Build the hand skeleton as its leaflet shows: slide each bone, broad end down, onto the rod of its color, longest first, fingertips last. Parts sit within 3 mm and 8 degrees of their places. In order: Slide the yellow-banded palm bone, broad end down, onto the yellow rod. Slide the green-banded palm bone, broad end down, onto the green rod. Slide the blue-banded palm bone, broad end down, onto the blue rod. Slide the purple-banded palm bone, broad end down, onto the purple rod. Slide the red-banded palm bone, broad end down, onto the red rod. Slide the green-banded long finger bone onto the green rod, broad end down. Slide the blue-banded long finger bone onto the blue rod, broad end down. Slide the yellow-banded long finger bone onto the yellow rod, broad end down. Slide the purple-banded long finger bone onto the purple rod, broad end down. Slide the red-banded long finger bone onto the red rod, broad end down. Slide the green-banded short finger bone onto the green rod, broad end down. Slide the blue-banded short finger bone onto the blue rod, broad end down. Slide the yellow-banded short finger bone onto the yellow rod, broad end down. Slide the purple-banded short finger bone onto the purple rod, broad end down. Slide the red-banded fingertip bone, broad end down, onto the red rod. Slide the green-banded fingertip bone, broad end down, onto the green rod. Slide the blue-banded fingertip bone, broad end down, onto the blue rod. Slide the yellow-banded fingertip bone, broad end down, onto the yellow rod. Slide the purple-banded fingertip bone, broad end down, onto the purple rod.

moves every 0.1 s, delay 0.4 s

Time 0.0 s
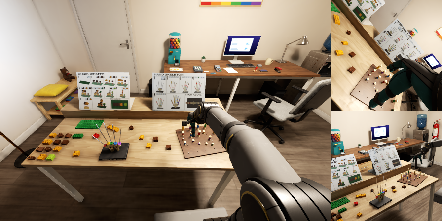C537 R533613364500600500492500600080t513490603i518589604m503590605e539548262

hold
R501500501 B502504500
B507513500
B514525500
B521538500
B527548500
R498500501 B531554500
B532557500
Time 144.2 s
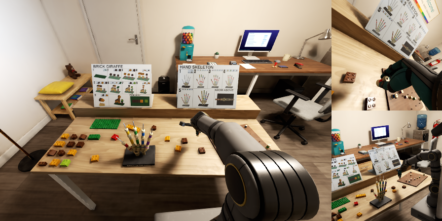C538 R541629368502600506549494587005t513530604i520548605m505548605e537550271

R441476471498492493500
R441475472498492493500
R441476471498492493500
R442476472498492493500
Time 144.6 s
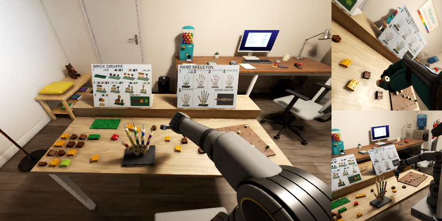C538 R521621359510599504540492591005t513530604i520548605m505548605e539550264

R441477472498492493500
R440478474498492493500
R438480477498492494500
R437483481498492494500
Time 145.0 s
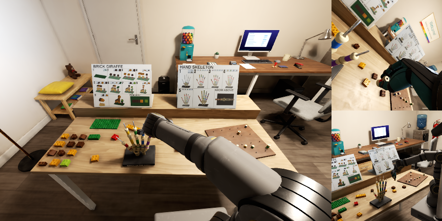C538 R501612349518598504531490595005t513530604i520548605m505548605e537550264

R435486487498493494500
R434490494498493494500
R434497504498493494500t499505498m500497499
R436505514499493495500
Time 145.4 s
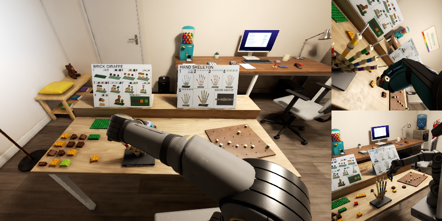C538 R480605341525597504521490597005t513530604i520548605m505548605e530551269

R442513526499494495500
R448518533500494495500
R458520535500495496500
R467519531500495497500
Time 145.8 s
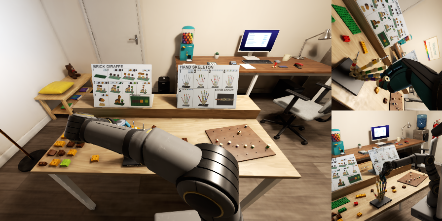C538 R460603340532595504513492599005t512530604i520548605m505548605e518555277

R479516523
R488512515500498499500
R495507508
hold
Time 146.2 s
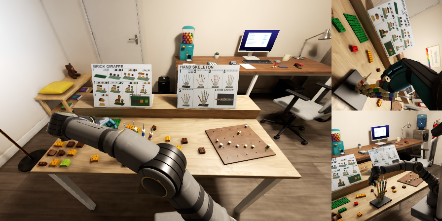C538 R439608350537593505505492600005t512530604i520547605m505548605e494571288

Rt501506499
hold
hold
hold
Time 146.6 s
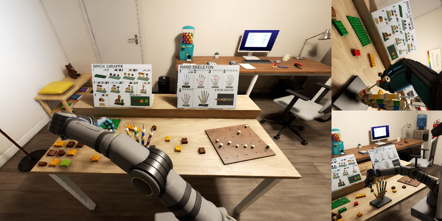C538 R435612353538592506503493600005t512530604i520547605m505548605e490577291

hold
hold
hold
R502499501
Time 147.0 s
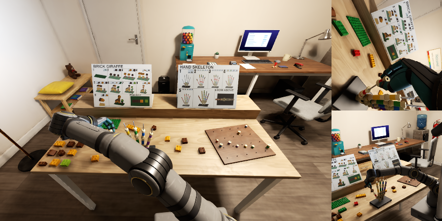C538 R435612354538592506503492600005t512530605i520547605m505548605e490577291

hold
hold
R501499500
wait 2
R500502500499500497500
R500505499498501494500
R501508499498501494500
R504509500
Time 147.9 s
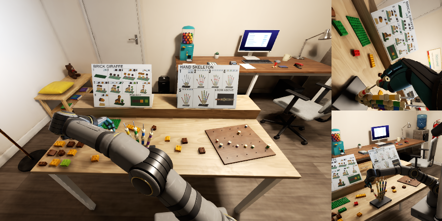C538 R436611354538592506503492600005t512530605i520547605m505548605e490577291

R508513501
R511518501
R513524501
R515526501
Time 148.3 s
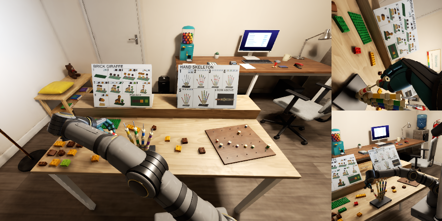C538 R436613353543590504504494600005t512530605i520547605m505548605e488581291

R513521500
R510514500
Rt502506498
hold
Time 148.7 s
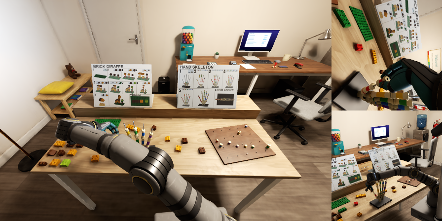C538 R439620353544590504504494600005t512530605i520547605m505548605e490577291

hold
Rt501504499i500498500m500497499
Rt500501500i500499500m500499500
Rt500499500i500500499m500501500
